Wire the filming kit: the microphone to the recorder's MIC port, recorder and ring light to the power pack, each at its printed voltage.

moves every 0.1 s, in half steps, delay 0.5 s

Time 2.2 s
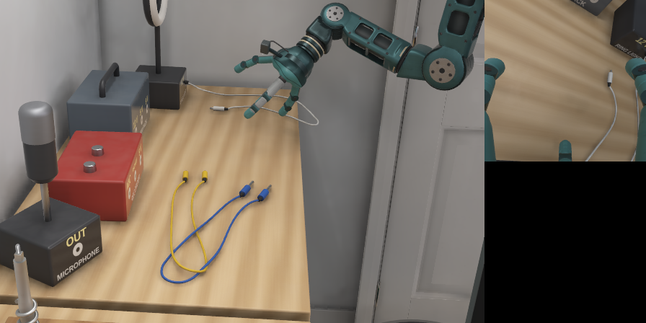C526 R514639615436574521523492597148t500416653i573542653m427542653e611608588

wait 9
R500500500501500501500
R500496506508498503500t500506500i495497500m505497500
R504494513520494506500t500512500i490494500m510494500
R507488524538488510500i490494500m510494500
R511486531552484514500t500509500i491495500m509495500
R512484536562480512500t500506500i491495500m509495500
R516484537564480508500t500505500i491495500m509495500
R518486536564478505500t500505500i491495500m509495500
R522490534564478502500t500507500i491495500m509495500
R524492533562478498500t500508500i490495500m510495500
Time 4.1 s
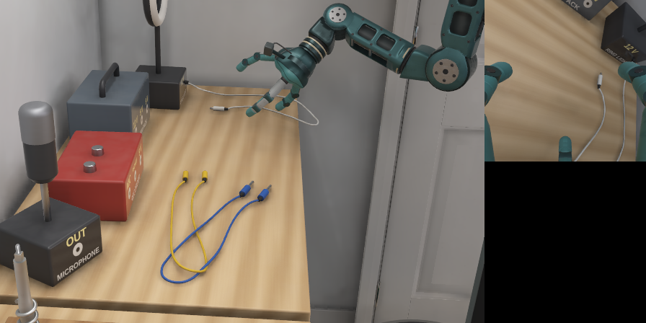C526 R514638618432567528519479596131t500426653i564537653m436537653e613608587

R525492532564476494500t500508500i490494500m510494500
R526496527562476490500t500508500i490494500m510494500
R528502526561476485500t500508499i490494495m510494495
R529504525561474483500t500508500i490494491m510494491
R531508523560474478500t500508500i490494487m510494487
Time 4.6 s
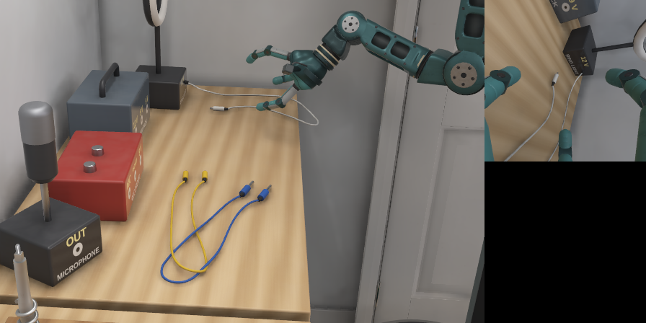C526 R518633628420541544505431573106t500435653i552530653m448530653e621608582

R532510522558474474500t500511496i490494488m510494488
R534514520557472470500t500512492i490494492m510494492
R535516519554472470500t500512488i491495496m509495496
R534518518551474467500t500512487i492495498m508495498
R536520518551474464500t500511491i495497499m505497499
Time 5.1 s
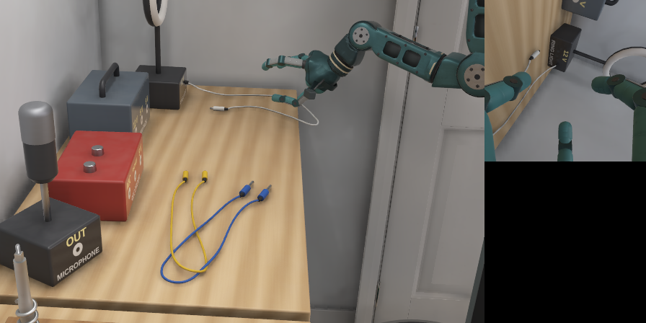C526 R526632636412523542483403518070t500449652i534520647m466520647e628607577

R538522519550472460500t500508496i495497500m505497500
R541526519550470457500t500506499i496498500m504498500
R541528519549468453500t500505500
R542528520549468450500t500505500
R544526522547470448500t500506500
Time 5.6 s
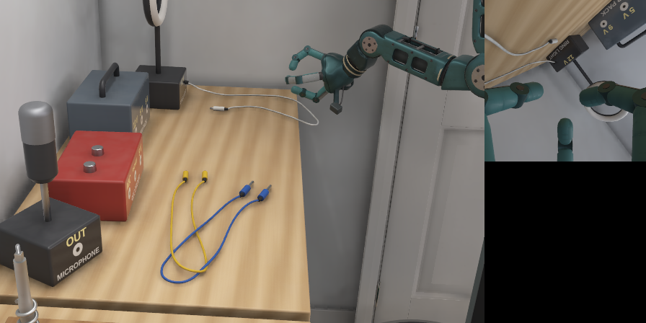C526 R534636640410528532462413469040t500466641i522513637m478513637e630607574

R545526521545468446500t500505500
R545524521543468444500t500501499i497498499m503498499
R545520521542468443500t500503497i493496496m507496496
R545518521540470444500t500501499i499499499m501499499
R542512520536470445500t500501501i502501501m498501501
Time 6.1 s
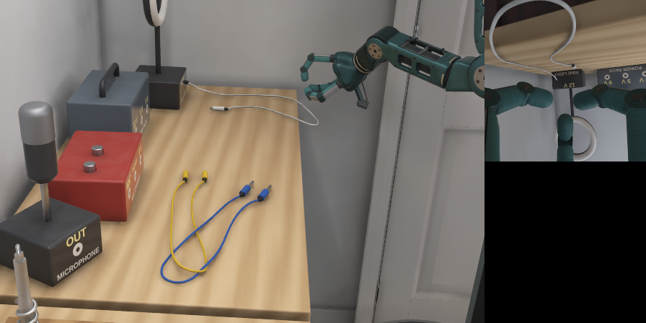C526 R544643645417550525451455425024t500476637i516509636m484509636e631606572

R538510519535470447500
R536506518533472448500t500500501
R535508516529474450500
R527504513522480459500
R517502509516486473500
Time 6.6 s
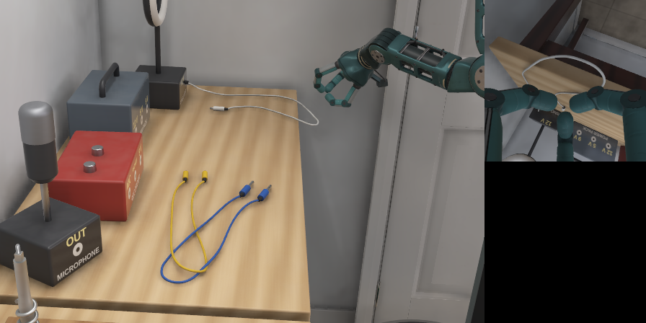C526 R557650651441576529468511406014t500482635i512507634m488507634e631606571

R507500504509492486500
hold
hold
hold
R500496500
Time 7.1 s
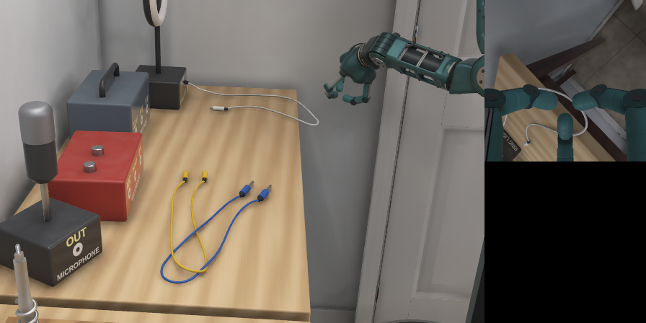C526 R567652656470587540503543410020t500481636i516509636m484509636e632606571

R500482500e501482499
R500468500e501466499
R500462500e500458500
R500472500e500468500
R500486500
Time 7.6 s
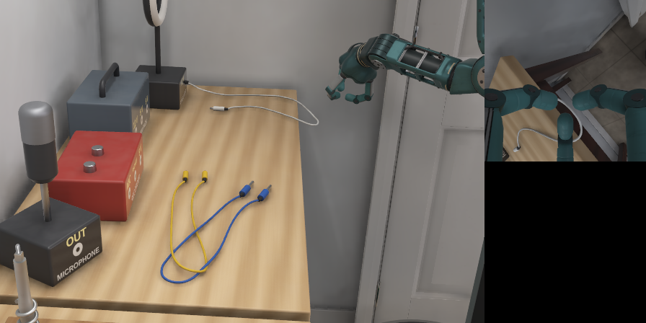C526 R568652656474587543509546412020t500481636i516509636m484509636e632606571

hold
hold
R500498500 B503500501
B512500504
B525500509
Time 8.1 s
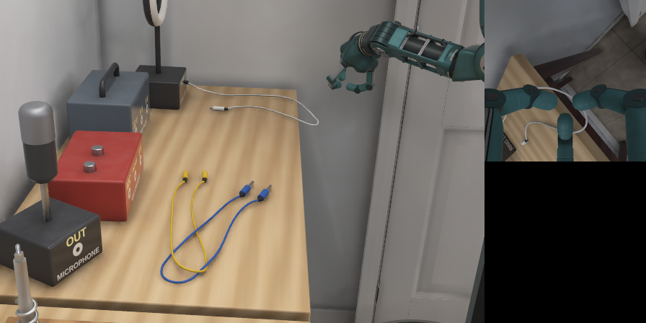C526 R568645656474587543509546412020t500481636i516509636m484509636e632598571

B538500513
B549501517
B558501521
B563501522
B566501522
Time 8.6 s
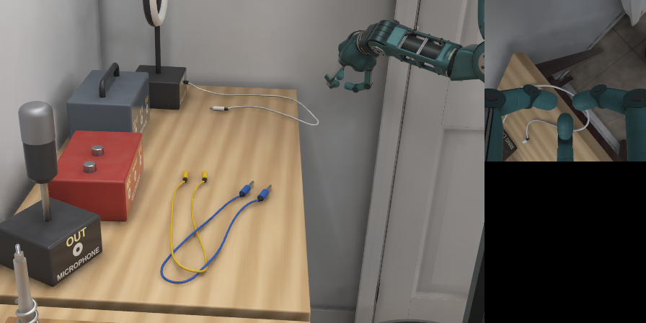C526 R565644656473587542509546412020t500481636i516509636m484509636e630599571

B566502523
B563501522
R499500499 B556501518
B548501515
B536501513
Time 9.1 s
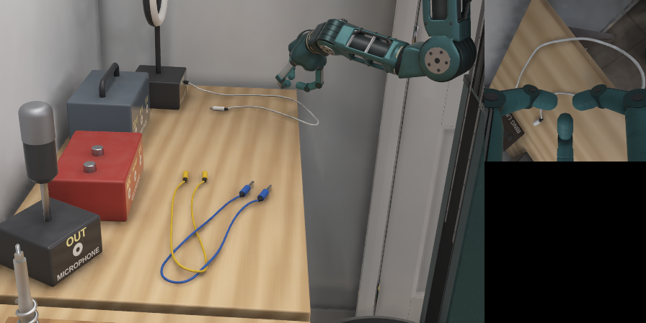C526 R528645654471587540516546413020t500481636i516509636m484509636e599599574

B524500508
B511500503
hold
hold
hold
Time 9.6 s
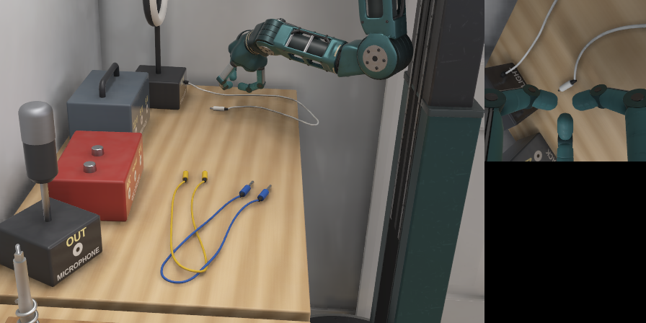C526 R497645650468587538522546414020t500481636i516509636m484509636e576599574

R500500500
hold
hold
hold
hold
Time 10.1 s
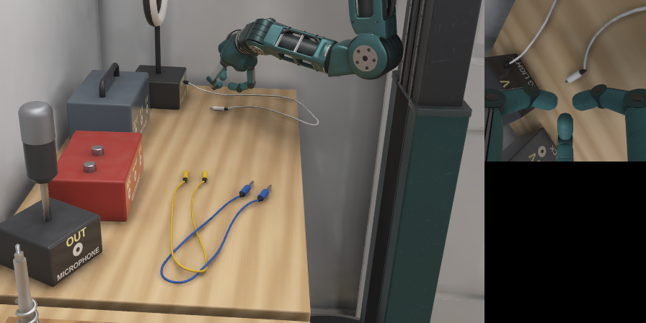C526 R493644649468587538522546414020t500481636i516509636m484509636e569599574

R504508499
R504520499
R504536499
R506542500
R506538500
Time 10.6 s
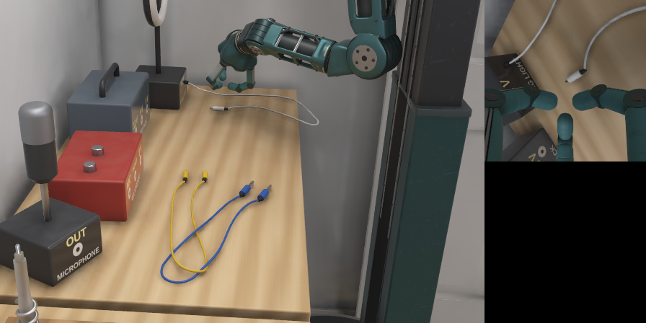C526 R493645649468587538522546414020t500481636i516509636m484509636e570598574

R504528499
R501514499
hold
hold
R499504504494498494500
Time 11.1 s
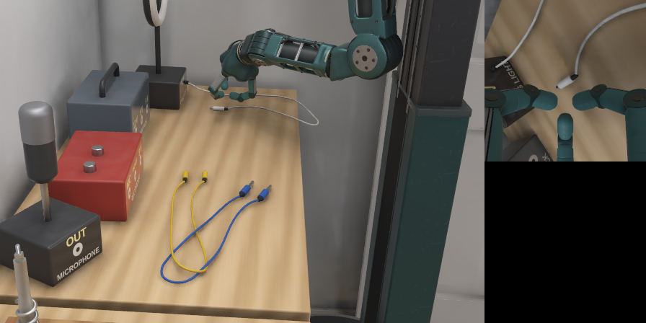C526 R494652649468587538522546414020t500481636i516509636m484509636e570598574

R501508510487494487500
R501512516479490478500
R503514517472488471500
R500516520469486468500
R501518518467484468500
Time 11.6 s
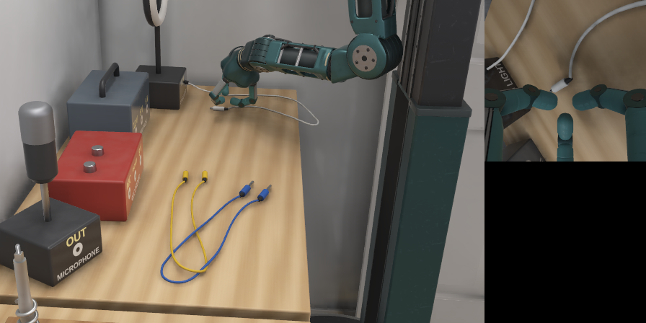C526 R494655649468587538523546414020t500481636i516509636m484509636e569598574

R501518516471486473500
R501518513478488477500
R501520507486492486500
R500518503493496493500
R500516500
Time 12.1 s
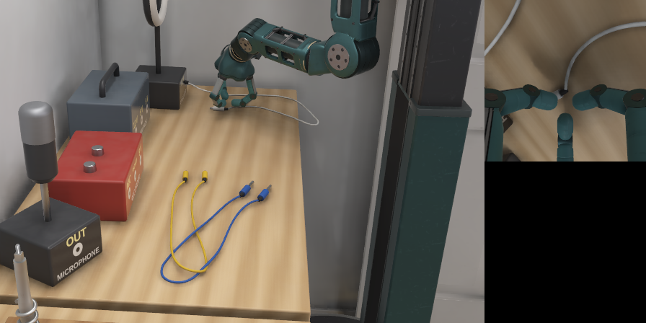C526 R495659652486598515538520410020t500481636i516509636m484509636e559600580

R500512500t500503500i498499500m502499500
Rt500505500i496498500m504498500
Rt500505500
Rt500504500i496498500m504498500
Rt500499500i496498500m499500500
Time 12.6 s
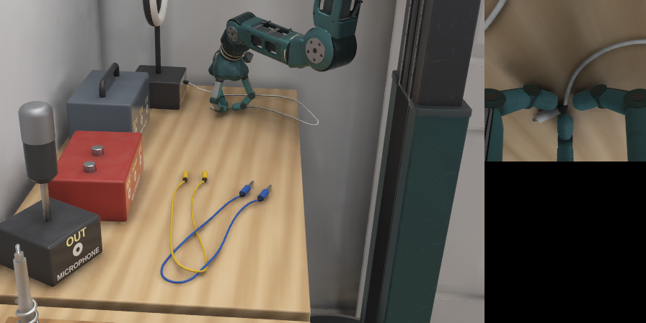C526 R496664654500600500547500412020t500481636i516509636m484509636e549601590

Rt500502498i497498497m504498497
Rt500505496i493496494m508495494
Rt500510494i490494491m513493491
Rt500507496i493496495m510494494
Rt500503499i498499500m504498499
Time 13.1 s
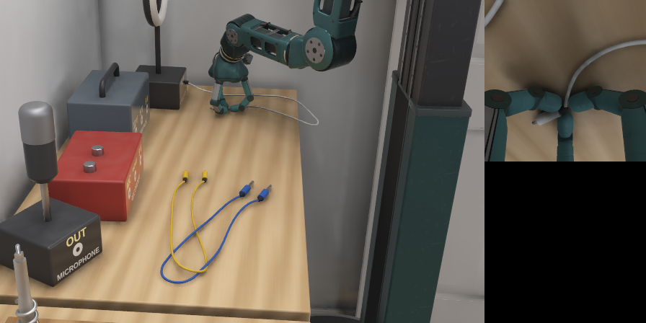C526 R496664654500600500547500412011t500486636i512507636m487507637e549601590

Rt500502500i499500501m502499500
Rt500503499i499499500
Rm503498498
Rt500504498i498499499m504498498
R500496500
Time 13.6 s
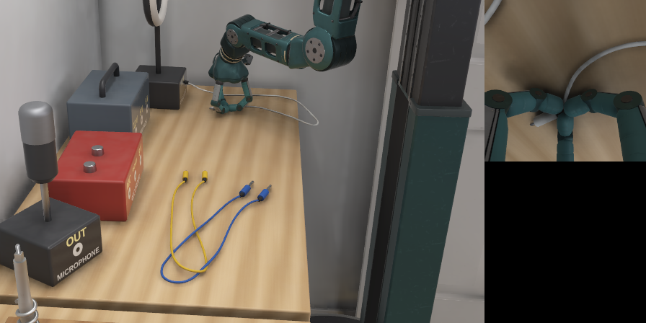C526 R496665654500600500547500412003t500488634i507504633m492505633e549601590

R501490499
R499480496501500501500
R496470490503500503500
R490456476508500509500
R485448459512502516500
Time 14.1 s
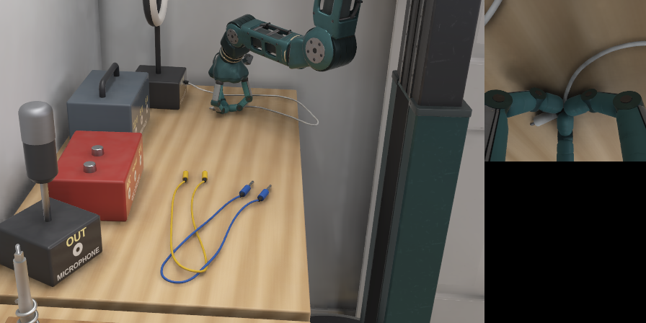C526 R496664654500600500547500412003t500488636i507504634m491505635e549601590

R480448439517502523500t500504498
R473454426517500526500
R470464415512500524500t500505497i496498497m505497496
R467476409507500521500t500506497m506496496
R465488409500500517500t500507496i495497496m507496495
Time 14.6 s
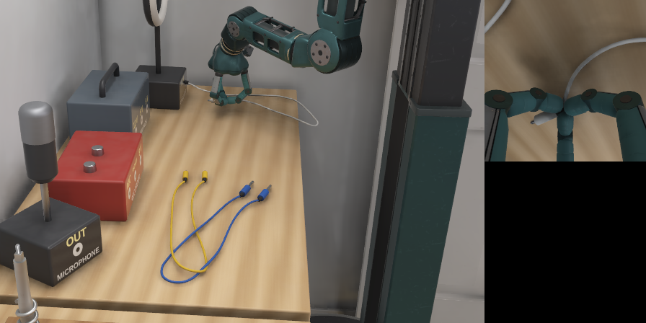C526 R494657651495600504546506412003t500488636i507504634m491505635e551601587

R462500412494500511500i494497496m508495495
R456508414489500505500
R453516414486500497500
R448522417486500488500m507496495
R443528421486500483500i495497497m506496496
